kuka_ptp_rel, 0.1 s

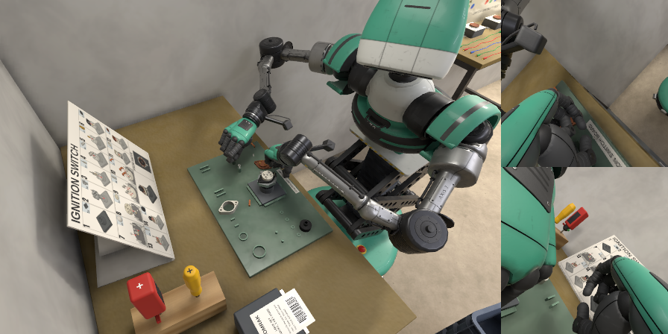R joints 85 66 -74 126 22 -37 50, 598 -120 89, 59 14 -80, 65 51 57, 3, tips 18 34 106, 18 60 108, 6 43 74, -10 40 66, -21 39 60. L joints 86 27 -66 101 95 -77 -35, 453 -50 36, 0 1 -100, 25 97 1, 1, tips 18 -35 106, 19 -59 108, 7 -44 74, -10 -40 66, -22 -39 59. Torso joints 128. Base. Camera 851 440 745, -34 -58 -74, -87 50 0

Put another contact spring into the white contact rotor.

R: GRIP(2.0)
L: PTP_REL {A1 -0.12, A2 -0.05, A3 -0.06, A4 -0.10, A5 -0.10, A6 0.08, A7 -0.10}
